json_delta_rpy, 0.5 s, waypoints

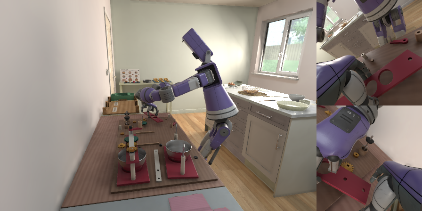R 542 59 69, 0 0 -100, 72 69 0, 49, tips 15 3 124, 14 90 125, 6 43 74, -10 40 66. L 458 149 57, 4 -4 -100, 69 72 0, 48, tips 15 -16 124, 24 -79 125, 6 -79 125, -10 -42 56. Base. Camera 30 1463 542, 27 -92 -28, -96 -28 0

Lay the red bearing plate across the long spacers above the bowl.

{"right": {"position": {"x": -8.2, "y": -158.5, "z": 119.7}, "rotation": {"roll": -0.3, "pitch": 0.0, "yaw": -24.7}, "thumb": {"thumb_x": 0.1, "thumb_y": 0.1, "thumb_z": 0.0}, "index": {"index_x": 0.0, "index_y": 0.2, "index_z": 0.0}, "middle": {"middle_x": 0.0, "middle_y": 0.0, "middle_z": -0.1}, "ring": {"ring_x": 0.0, "ring_y": 0.0, "ring_z": 0.1}}, "left": {"position": {"x": 18.2, "y": 16.5, "z": 68.6}, "rotation": {"roll": -0.3, "pitch": 1.0, "yaw": 33.5}, "grip": 0.35, "thumb": {"thumb_x": 2.4, "thumb_y": -33.0, "thumb_z": -9.0}, "index": {"index_x": -1.0, "index_y": 17.8, "index_z": -3.0}, "middle": {"middle_x": -0.3, "middle_y": 16.8, "middle_z": -4.2}, "ring": {"ring_x": 0.0, "ring_y": 0.0, "ring_z": -0.1}}, "base": {"forward": -0.1, "left": -0.1, "turn_left": 0.0}}
